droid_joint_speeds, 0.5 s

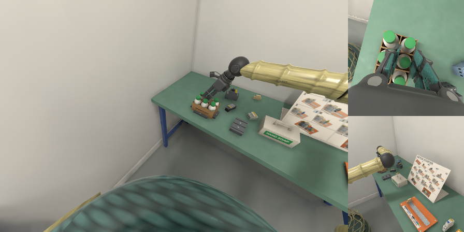R joints 105 36 77 103 104 57 -7, 767 14 113, 15 43 -89, 94 -34 -1, 35. Torso joints 468. Base. Camera 126 26 557, 65 22 -73, 33 -95 0

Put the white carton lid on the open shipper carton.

[0.06, 0.07, 0.03, 0.02, 0.08, 0.07, -0.04, 0.69, 0.000, 0.000, 0.000, 0.000]
